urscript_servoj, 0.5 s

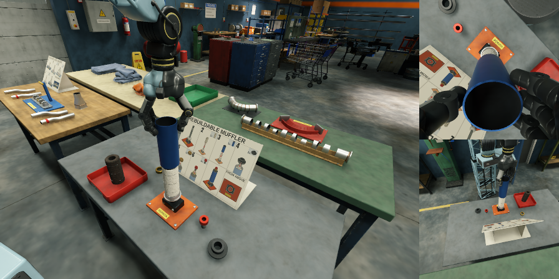R joints 14 15 2 115 0 51 -126, 595 -118 398, -1 0 -100, -40 91 1, 65, tips 0 -41 175, 30 35 177, 0 47 178, -30 36 177. Torso joints 584. Base. Camera 136 -439 702, 79 30 -54, 38 -92 4
servoj([0.2480, 0.2547, 0.0338, 2.0101, -0.0072, 0.8829, -2.1979])
rq_move(147)
set_thumb([0.000, -0.041, 0.175])
set_index([0.030, 0.035, 0.177])
set_middle([0.000, 0.047, 0.178])
set_ring([-0.030, 0.036, 0.177])
set_torso([0.584])
set_base([0.000, 0.000, 0.0000])

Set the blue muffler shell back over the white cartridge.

servoj([0.2495, 0.2920, 0.0353, 2.0407, -0.0098, 0.8151, -2.1962])
rq_move(172)
set_thumb([0.000, -0.027, 0.172])
set_index([0.030, 0.030, 0.176])
set_middle([0.000, 0.033, 0.176])
set_ring([-0.030, 0.031, 0.176])
